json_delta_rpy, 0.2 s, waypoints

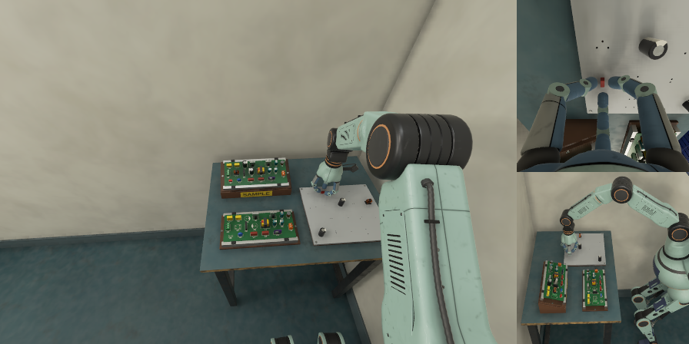R 557 -97 27, 0 0 -100, -87 50 0, 20, tips 0 -18 147, 16 9 147, -15 9 147. Base. Camera 55 204 685, 68 -5 -73, -7 -100 0

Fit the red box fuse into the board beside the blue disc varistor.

{"arm": {"position": {"x": 0.8, "y": -0.1, "z": -11.4}, "grip": 0.13, "thumb": {"thumb_x": 0.0, "thumb_y": 0.1, "thumb_z": 0.0}, "index": {"index_x": 0.1, "index_y": 0.0, "index_z": 0.0}, "middle": {"middle_x": -0.1, "middle_y": 0.2, "middle_z": 0.0}}, "base": {"forward": 0.3, "left": -0.3, "turn_left": 0.0}}
